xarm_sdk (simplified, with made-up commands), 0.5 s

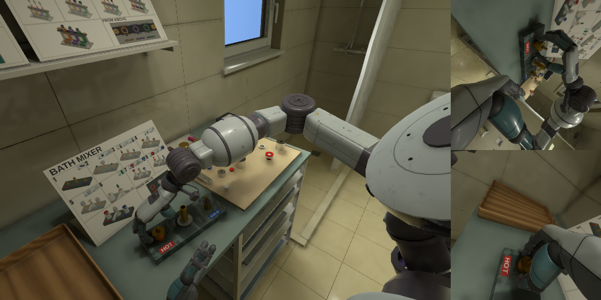R 717 186 870, 1 -1 -100, 40 92 -1, 44, tips 21 26 153, 33 90 155, 9 90 155. L 503 178 972, 7 -85 52, -45 44 78, 119, tips 21 14 152, 30 -130 154, 6 -130 154. Base. Camera 236 388 1504, 56 -61 -56, -75 -67 -1
right.set_servo_cartesian([716.6, 186.5, 869.7, -179.5, 0.7, 156.2])
right.set_gripper_position(315)
right.move_thumb(21.0, 25.6, 153.2)
right.move_index(33.3, 90.0, 154.6)
right.move_middle(8.7, 90.1, 154.6)
left.set_servo_cartesian([503.0, 178.5, 972.4, 56.1, -20.2, 17.9])
left.set_gripper_position(850)
left.move_thumb(21.4, 13.6, 151.9)
left.move_index(29.9, -129.6, 153.6)
left.move_middle(5.8, -130.1, 154.5)
base.move(0.0, 0.0, 0.0)

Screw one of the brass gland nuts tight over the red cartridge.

right.set_servo_cartesian([718.0, 184.0, 869.0, -180.0, -0.3, 195.3])
right.set_gripper_position(314)
right.move_thumb(21.2, 25.7, 153.2)
right.move_index(33.3, 90.0, 154.7)
right.move_middle(8.7, 90.0, 154.7)
left.set_servo_cartesian([503.0, 178.3, 972.1, 56.1, -20.3, 17.9])
left.move_thumb(21.4, 13.5, 151.9)
base.move(0.1, -0.1, 0.0)
